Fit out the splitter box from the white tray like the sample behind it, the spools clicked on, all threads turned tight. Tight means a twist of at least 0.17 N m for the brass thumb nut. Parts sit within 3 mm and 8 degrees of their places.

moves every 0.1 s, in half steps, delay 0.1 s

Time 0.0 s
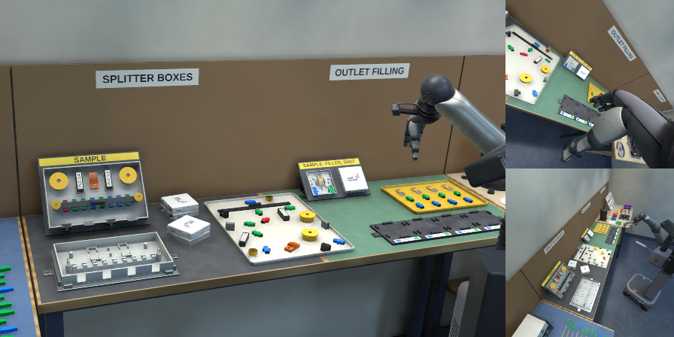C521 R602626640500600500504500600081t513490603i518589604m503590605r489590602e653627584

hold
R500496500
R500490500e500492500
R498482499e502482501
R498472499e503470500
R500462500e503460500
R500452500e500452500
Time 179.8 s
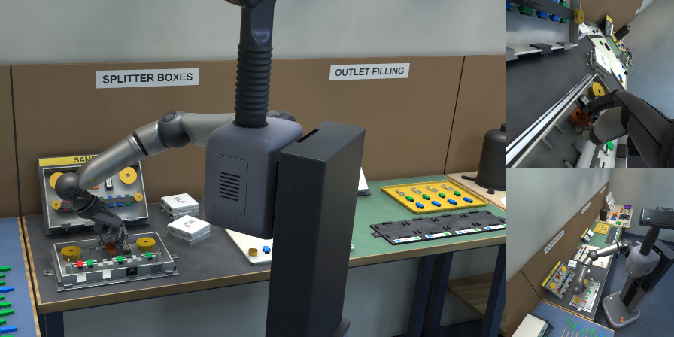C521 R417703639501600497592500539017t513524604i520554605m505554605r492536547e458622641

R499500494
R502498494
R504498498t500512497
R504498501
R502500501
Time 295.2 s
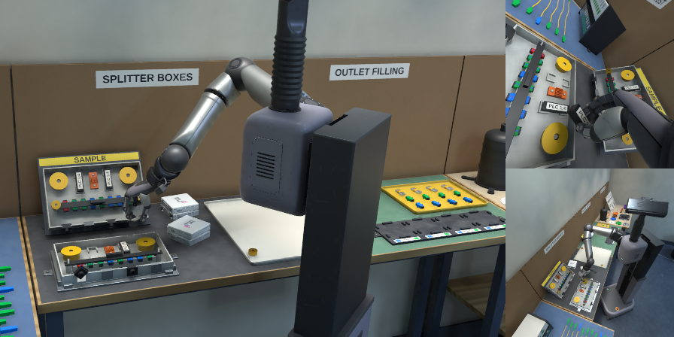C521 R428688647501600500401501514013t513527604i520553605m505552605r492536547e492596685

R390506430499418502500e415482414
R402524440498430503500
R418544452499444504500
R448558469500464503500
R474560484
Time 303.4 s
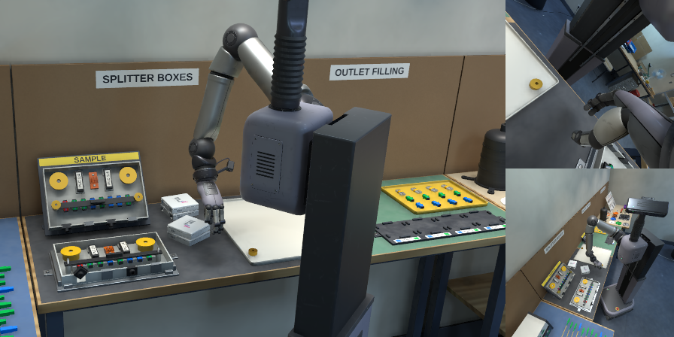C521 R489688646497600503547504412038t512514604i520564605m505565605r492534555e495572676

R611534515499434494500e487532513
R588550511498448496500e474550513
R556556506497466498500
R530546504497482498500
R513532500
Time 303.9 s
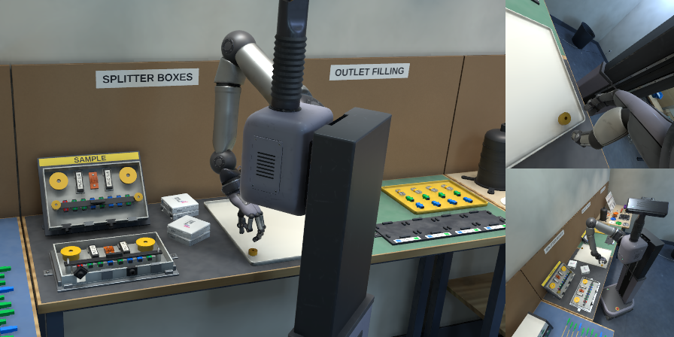C521 R508696648499600500577501436038t512514604i520564605m505565605r492534555e491581678

R504516498
R500508497
hold
hold
hold
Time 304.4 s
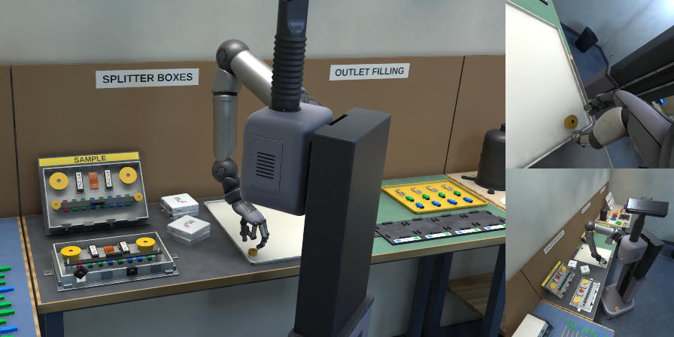C521 R509699649500600500578500438038t512514604i520564605m505565605r492534555e490584679

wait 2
R503502502
R503506505
R505516507
R505524504
R502528501
R500528500t500504500i500496500m500496500
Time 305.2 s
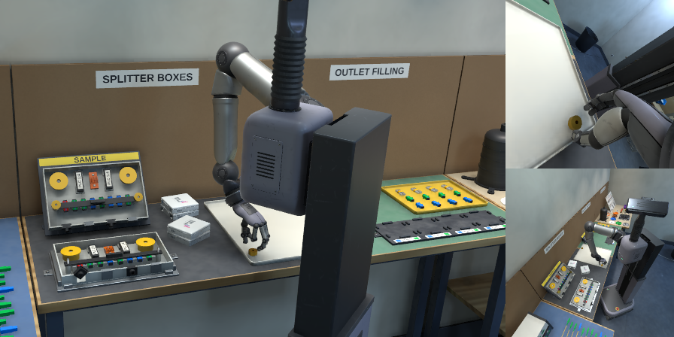C521 R510702650500600500578500438038t512514604i520564605m505565605r492534555e489588680

R500522497m500495500
R500514497t500504500i500496500
R501508498t500504500i500496500m500495500
Rt500504500i500496500m500495500
Ri500496500
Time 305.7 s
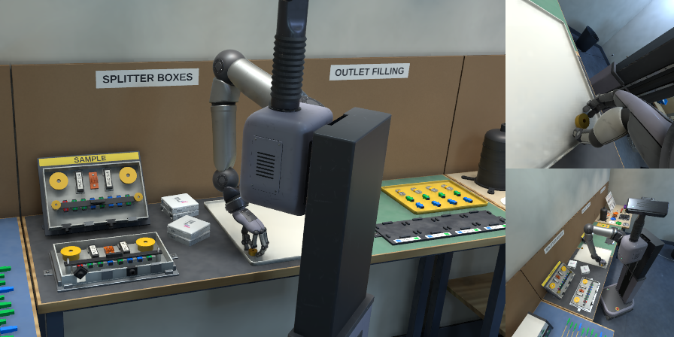C521 R510706650500600500578500438027t513519604i520559605m505559605r492534555e488591680

R498496499t500504500i500496500m500495500
R500476497t500504500i500496500m500495500
R494452495t500504500i500496500m500495500
R473424489500506500500t500499500i500496500m500501500
R444406481500514500500t500505499i499499500m500498499
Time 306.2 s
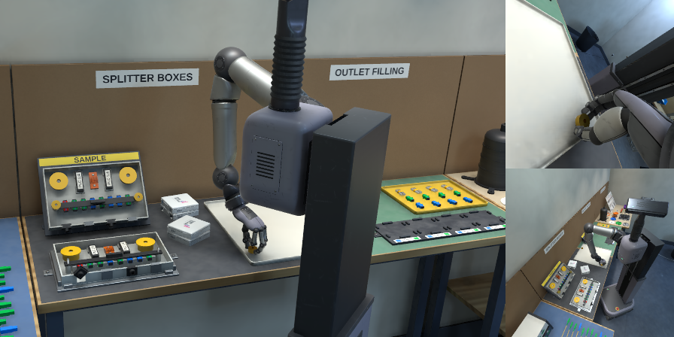C521 R509702650500600500578500438020t513521605i520554605m505554606r492534555e490584679

R406414471500524500500t501511497i499498499m500496498r500500498
R376436463500530500500t501515496i499496498m500493497
R356464456500536500500i499495498r500500497e481494479
R345484453500538500500i499493498m500493497
R342496451500540500500r500500498
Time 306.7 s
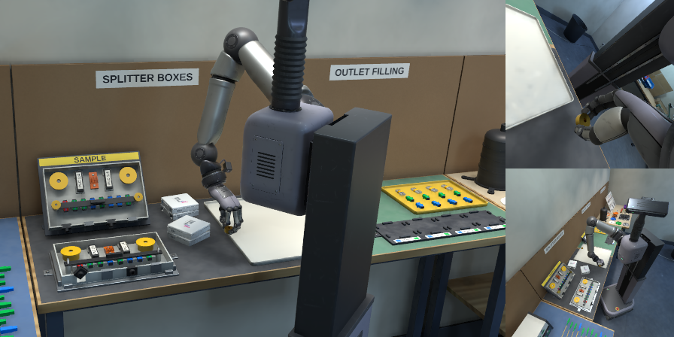C521 R487688644500600500565500424018t513523604i520554605m505554605r492534553e491576676

R343500449500540500500r500500498
R351502453499538502500
R364508455499534502500m500493498r500500498
R398524467499526502500
R438538479r500501498
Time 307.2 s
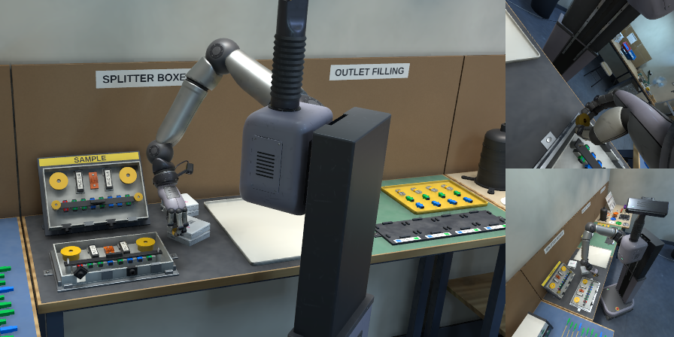C521 R458688635501600500544500410018t513523604i520554605m505554605r492534550e483583671

R470536489499508502500
R490524497
R498512499
R501504498502500501500i499494499r500501499
hold
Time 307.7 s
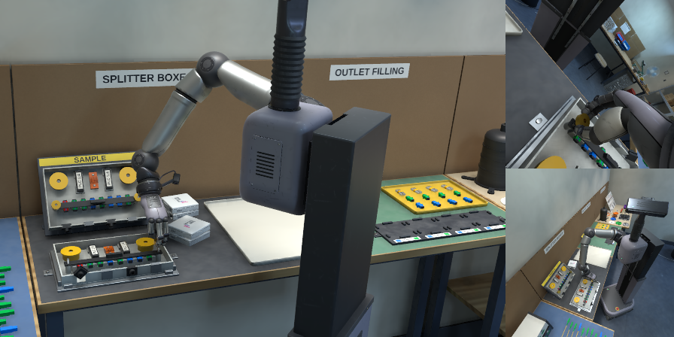C521 R449694632500600499537499407018t513523604i520554605m506554605r492535548e478591669

hold
hold
R500504497
R499508494
R499508494
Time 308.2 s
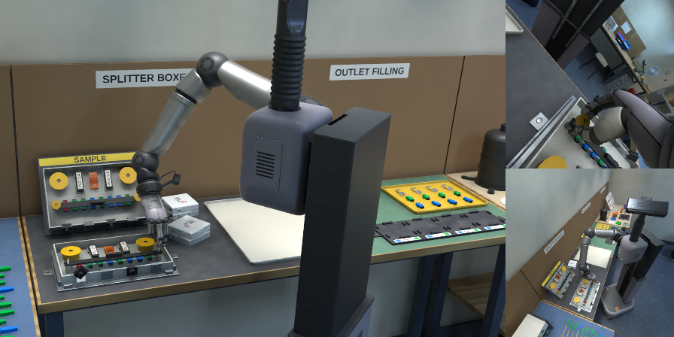C521 R449694632500600500537500407018t513523604i520554606m506554605r492536547e478591669

R501506496
R501504498
R500502500
R498500499
R498500496
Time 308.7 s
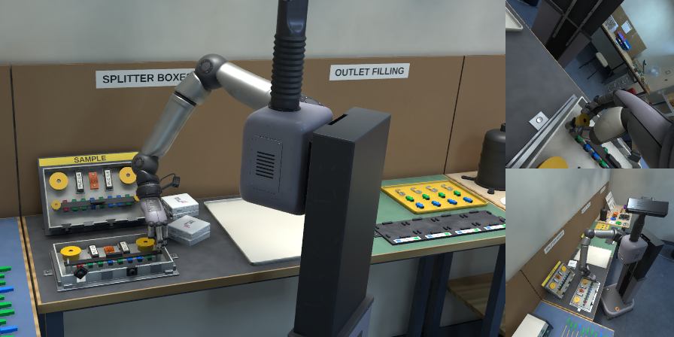C521 R449696632500600500537500407018t513523604i520554606m506554605r492536547e477592669

hold
R501500496
R504498498
hold
R502500501
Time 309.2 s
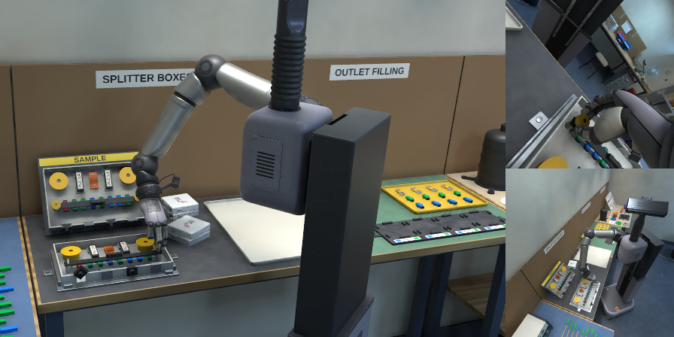C521 R449696632500600500537500407018t513523604i520554606m506554606r492536547e477592669

R497500500
hold
R498500496
R501500496
R502500494
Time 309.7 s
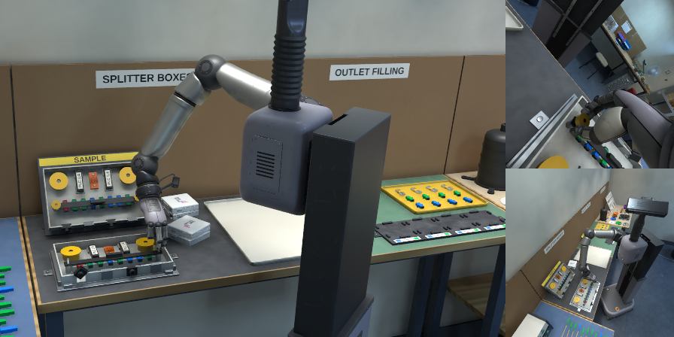C521 R449696632500600500537500407018t513523604i520554606m506554606r492536547e477592668

R502502497
R501502498
hold
hold
hold
